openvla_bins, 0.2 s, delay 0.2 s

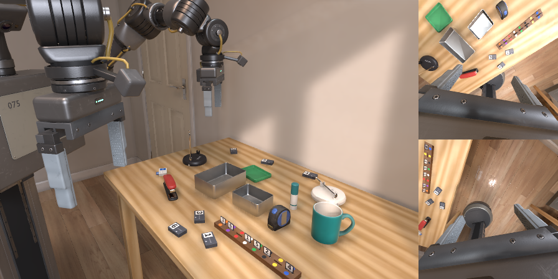R -158 50 396, 3 94 34, -25 33 -91, 110. L 13 -97 848, 3 94 34, -25 33 -91, 110. Base. Camera 566, -3 -94 -34

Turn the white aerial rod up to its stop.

128 128 128 128 128 128 255 128 128 128 128 128 128 255 163 128 128
